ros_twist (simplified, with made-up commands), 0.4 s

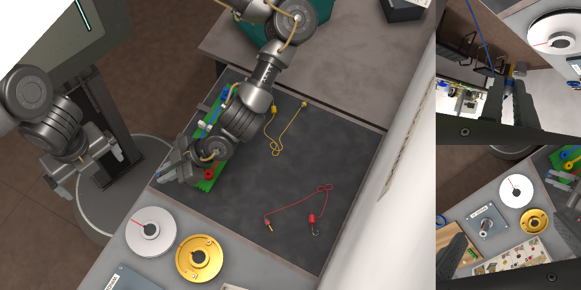R 373 -104 393, 0 0 -100, 0 100 0, 110. L 361 28 146, -40 -66 -64, 86 -51 0, 13. Base. Camera 799 -107 1166, -36 26 -90, 66 75 -5

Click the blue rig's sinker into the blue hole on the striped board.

right_twist: {linear: {x: 0.000, y: 0.000, z: 0.000}, angular: {x: 0.00, y: 0.00, z: 0.00}}
right_gripper: {position: 0.110}
left_twist: {linear: {x: -0.075, y: 0.134, z: -0.089}, angular: {x: 0.00, y: 0.00, z: 0.00}}
left_gripper: {position: 0.000}
cmd_vel: {linear: {x: 0.000, y: 0.000}, angular: {z: 0.000}}
